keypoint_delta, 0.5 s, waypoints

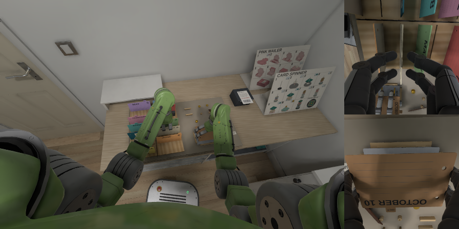R 228 797 343, 0 100 0, -99 0 -16, 126, tips 18 -81 142, 18 81 141, -18 81 141, -18 -82 141. L -34 707 354, 0 100 0, -16 0 99, 16, tips 18 16 146, 18 -16 146, -18 -16 146, -18 16 146. Base. Camera 856, 0 86 52, 100 0 0

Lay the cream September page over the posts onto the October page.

R499500499501500502501500502t500521507i500467509m500464509r500536509 L499500499500499505502499497t500501500i500500500m500500500r500501500 B500500500
